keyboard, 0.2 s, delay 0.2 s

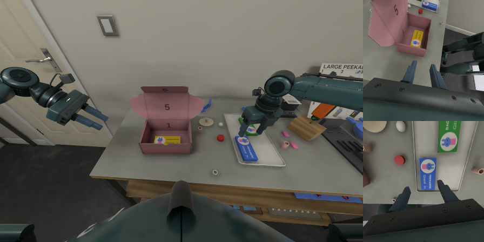R 278 365 324, 0 100 0, 99 0 17, 70. L -285 296 311, 70 71 0, 0 0 -100, 34. Base. Head 0 43. Camera 484, 0 68 73, 100 0 0

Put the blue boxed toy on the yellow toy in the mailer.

R> d4 e2
